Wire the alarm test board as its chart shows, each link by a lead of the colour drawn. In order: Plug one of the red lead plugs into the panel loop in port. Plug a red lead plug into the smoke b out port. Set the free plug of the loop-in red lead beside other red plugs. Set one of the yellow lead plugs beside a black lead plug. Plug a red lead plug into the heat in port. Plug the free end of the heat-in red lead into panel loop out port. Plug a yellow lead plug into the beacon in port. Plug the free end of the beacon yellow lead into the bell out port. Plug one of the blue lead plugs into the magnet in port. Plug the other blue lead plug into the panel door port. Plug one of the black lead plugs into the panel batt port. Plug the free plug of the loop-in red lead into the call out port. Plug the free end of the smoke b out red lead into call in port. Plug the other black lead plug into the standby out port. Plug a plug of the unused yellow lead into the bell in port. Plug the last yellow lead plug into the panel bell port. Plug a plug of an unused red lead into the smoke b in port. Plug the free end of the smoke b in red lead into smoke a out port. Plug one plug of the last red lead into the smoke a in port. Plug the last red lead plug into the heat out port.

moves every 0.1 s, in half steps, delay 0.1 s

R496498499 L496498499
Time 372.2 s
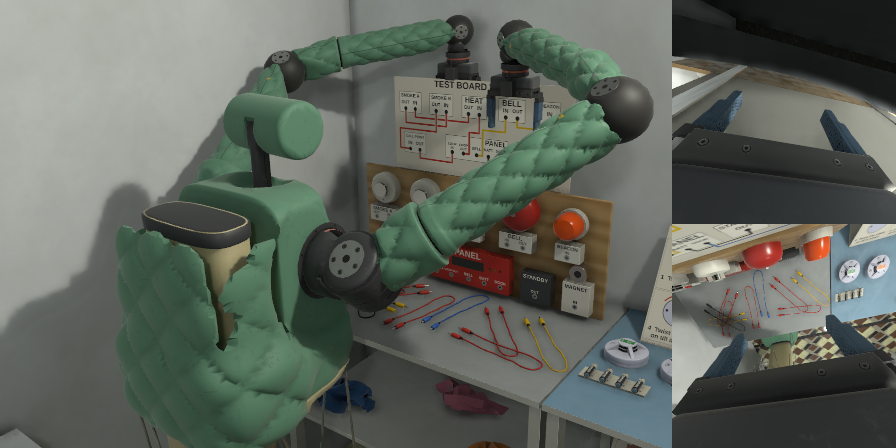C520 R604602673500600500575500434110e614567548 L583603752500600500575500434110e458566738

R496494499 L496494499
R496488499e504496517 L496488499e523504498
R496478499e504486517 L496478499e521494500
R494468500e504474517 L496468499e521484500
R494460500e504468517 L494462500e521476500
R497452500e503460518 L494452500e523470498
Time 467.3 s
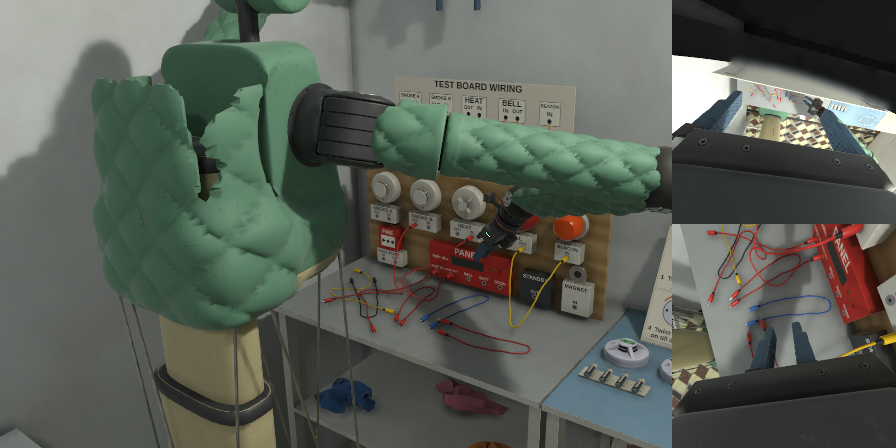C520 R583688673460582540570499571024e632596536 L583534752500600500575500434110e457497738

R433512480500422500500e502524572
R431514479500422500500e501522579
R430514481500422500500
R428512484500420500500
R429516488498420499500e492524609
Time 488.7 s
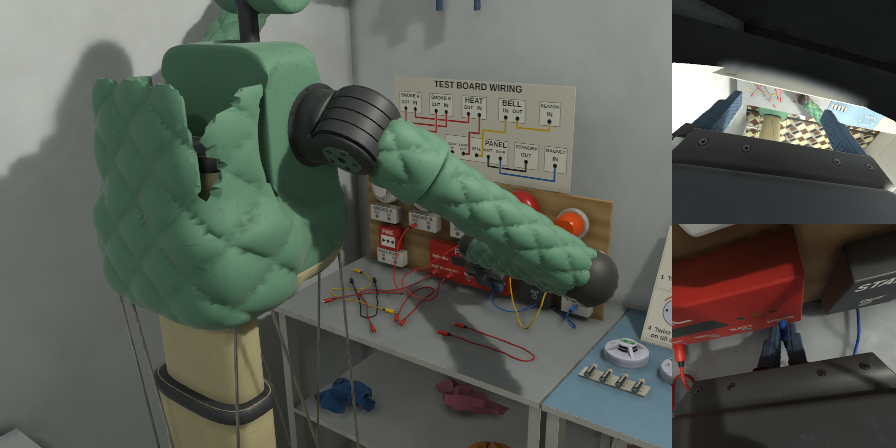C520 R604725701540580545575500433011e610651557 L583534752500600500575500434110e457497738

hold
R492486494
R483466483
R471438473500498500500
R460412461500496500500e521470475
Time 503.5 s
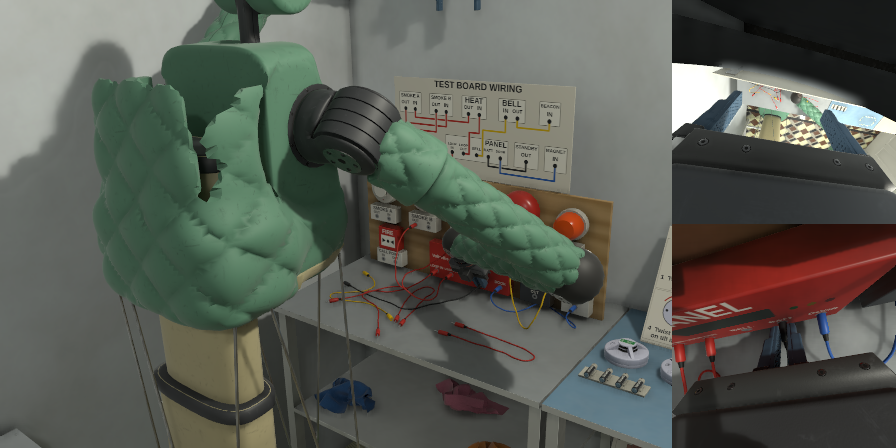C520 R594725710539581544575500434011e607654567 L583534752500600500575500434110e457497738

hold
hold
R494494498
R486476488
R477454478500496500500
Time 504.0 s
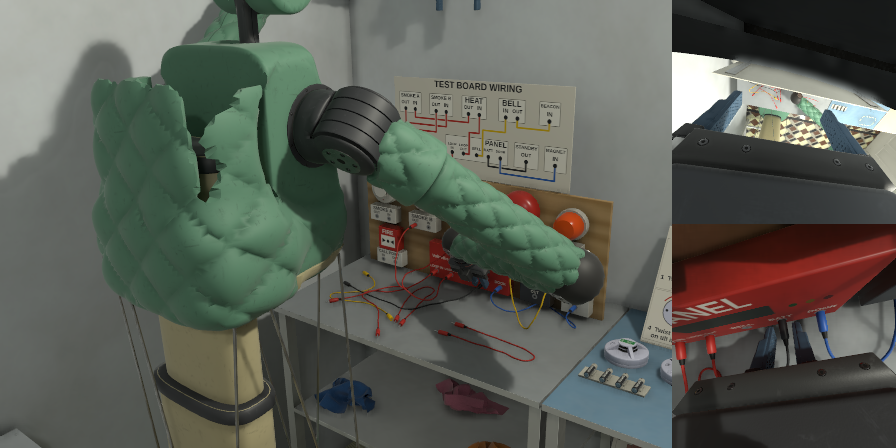C520 R593724709539581544575500434024e607654566 L583534751500600500575500434110e457497738

R463424466500482500500e527462473
R451402459498464499500e543440461
R448396462500444500500e553422456
R450404466499430502500
R452410470499422502500
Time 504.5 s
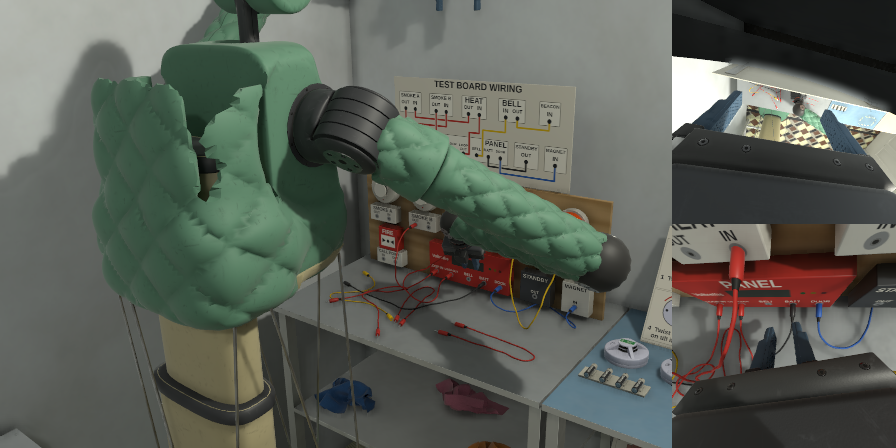C520 R583704700525581554591500459024e615643557 L583534752500600500575500434110e457497738

R449420473500420500500
R444432474500420500500e541406485
R438444474499422502500
R435456474499422502500
R431464473499420502500
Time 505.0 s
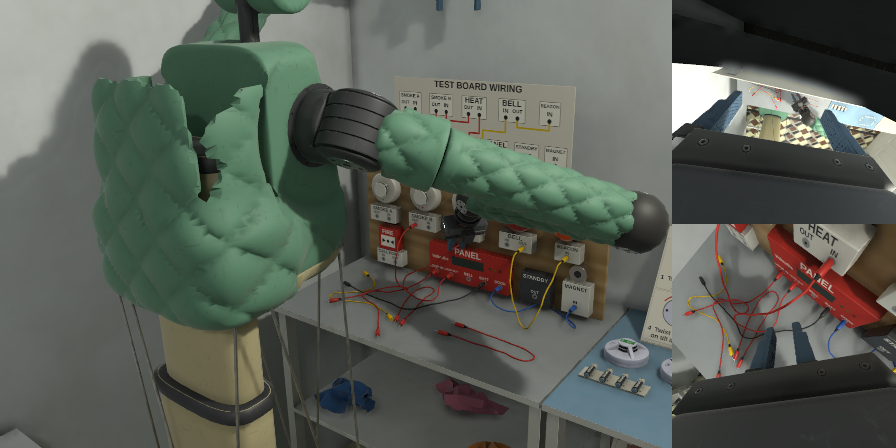C520 R570686693485581557597499526024e627620548 L584534752499600500575500434110e457497738

R431474473500420500500
R429480472500420500500
R425488471497420500500
R425492471497420500500
R427496472499420502500e497504568
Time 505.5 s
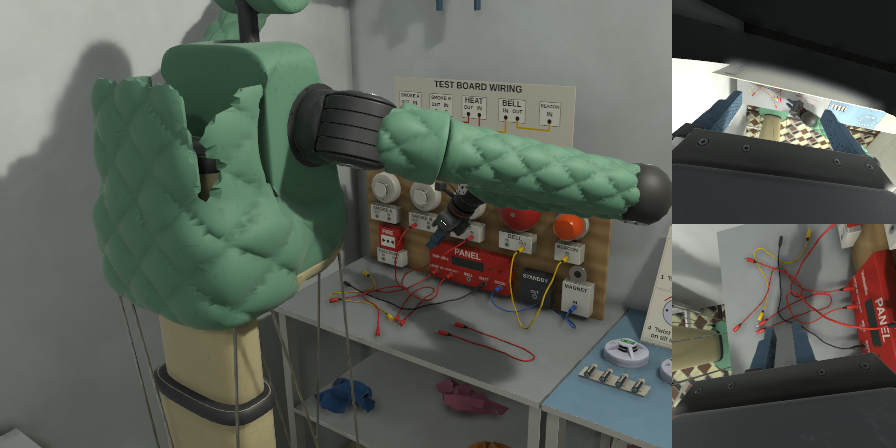C520 R553682686453582534558499582024e630608554 L583534752499600500575500434110e457497738

R427498472500420500500e494508576
R429500472498422499500e490512583
R431504471498422499500e487514591
R435510472497420500500e483516595
R441514474500422500500e477516599
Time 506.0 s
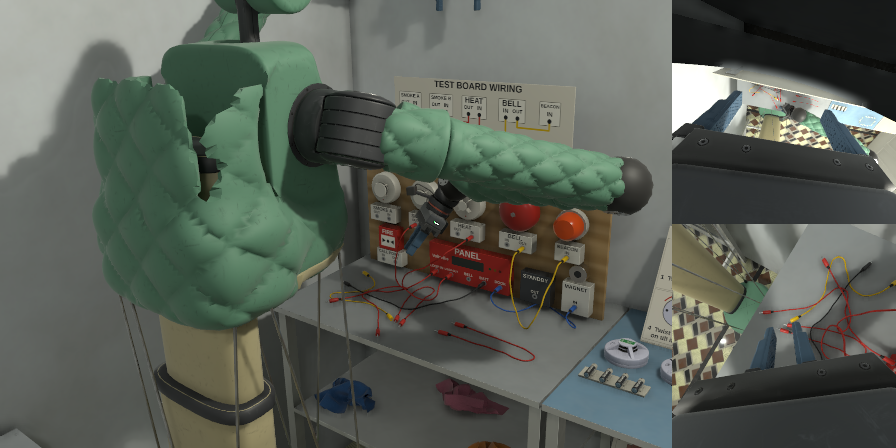C520 R536683678443582496492500600024e629609572 L583534752499600500575500434110e457497738

R441522477500420500500e472518605
R447530479498422499500e466520609
R452542483498424499500e460522610
R458552485498422499500e453522612
R461566488501422498500e447528607
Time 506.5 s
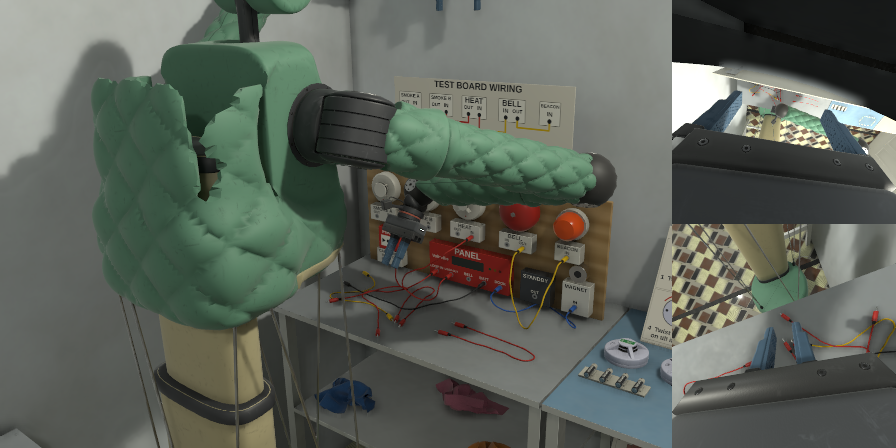C520 R523691673459582460430500571024e622613596 L583534752499600500575500434110e457497738

R464576493501422498500e440530606
R467588496501424498500e434532604
R473590498500430497500
R483576499501452498500
R491556498500474500500
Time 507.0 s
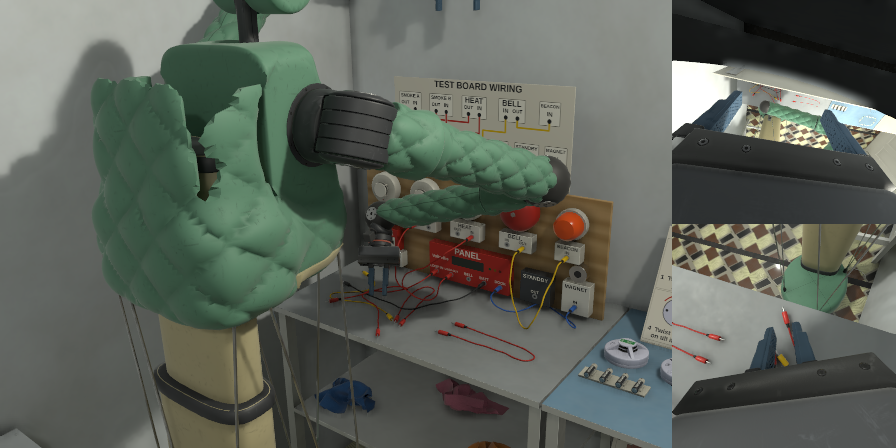C520 R514714671494582443401500511024e604622624 L583534752500600500575500434110e457497738

R500532497500490500500
R498514496
hold
R498498499
hold
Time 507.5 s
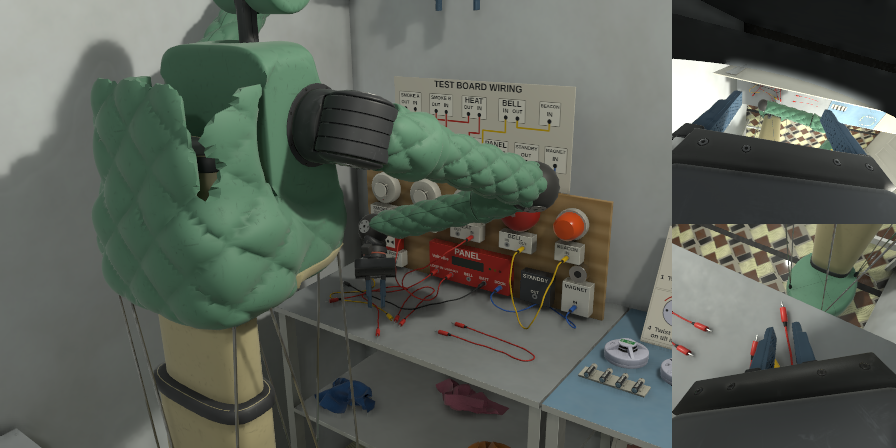C520 R514719671496582442400500507024e602624625 L583534752500600500575500434110e457497738

hold
hold
hold
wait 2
R501498496
hold
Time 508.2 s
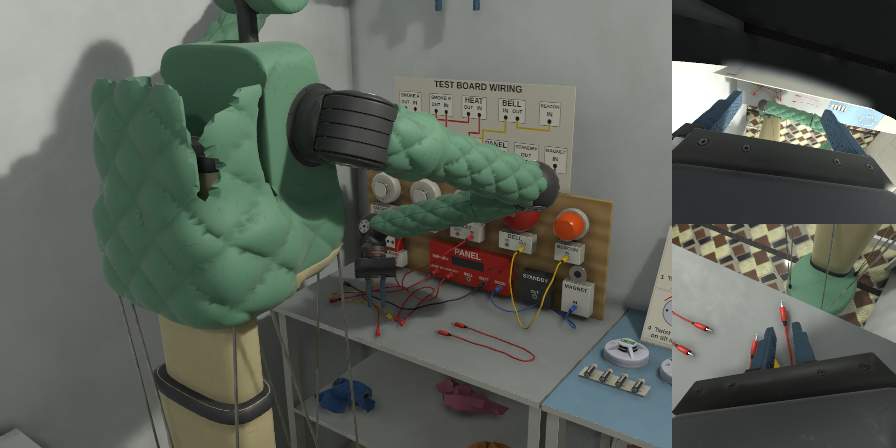C520 R514719671496582442400500507024e602624626 L583534752500600500575500434110e457497738

hold
hold
R500514487501502498500
R501534474503506500500
R500548463502508501500
R499550460500506500500
